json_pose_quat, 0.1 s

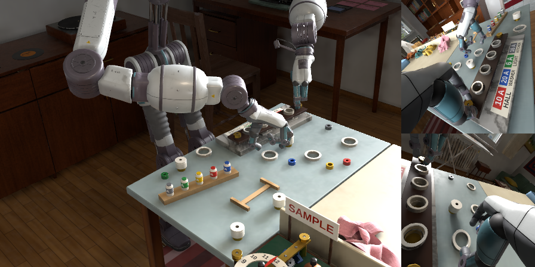R 645 -128 819, 1 0 -100, 65 76 1, 35, tips 23 20 140, 23 96 141, 9 54 93. L 552 142 849, 0 -1 -100, -67 74 -1, 8, tips 26 -38 153, 26 -77 155, 9 -56 79. Base. Camera 1503 -1176 1673, -65 57 -51, 68 73 -6
{"right": {"position": [0.645, -0.128, 0.819], "rotation": [0.004, 0.346, 0.938, 0.002], "gripper": 0.035, "thumb": [0.023, 0.020, 0.140], "index": [0.023, 0.096, 0.141], "middle": [0.009, 0.054, 0.093]}, "left": {"position": [0.552, 0.142, 0.849], "rotation": [0.002, 0.362, -0.932, 0.004], "gripper": 0.008, "thumb": [0.026, -0.038, 0.153], "index": [0.026, -0.077, 0.155], "middle": [0.009, -0.056, 0.079]}, "base": [0.000, 0.000, 0.000]}

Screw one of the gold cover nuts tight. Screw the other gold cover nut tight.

{"right": {"position": [0.645, -0.128, 0.818], "gripper": 0.036, "thumb": [0.023, 0.019, 0.139], "middle": [0.009, 0.055, 0.093]}, "left": {"position": [0.560, 0.144, 0.862], "rotation": [0.002, 0.366, -0.931, 0.004], "thumb": [0.025, -0.037, 0.153], "index": [0.025, -0.076, 0.155]}}
